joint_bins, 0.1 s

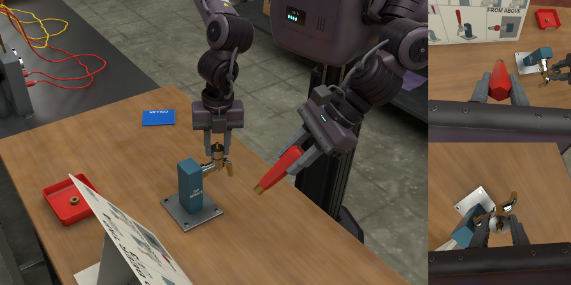R joints 108 1 -113 78 -71 22 118, 501 39 152, 0 0 -100, -76 65 0, 31. L joints 131 75 -123 114 -53 11 112, 537 259 266, 47 -39 -79, -42 -89 19, 30. Torso joints 743. Base. Camera 1105 616 812, -57 -55 -61, -70 71 0

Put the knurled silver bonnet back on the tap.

129 128 127 128 129 129 144 0 128 128 128 128 128 128 128 0 128 128 128 128
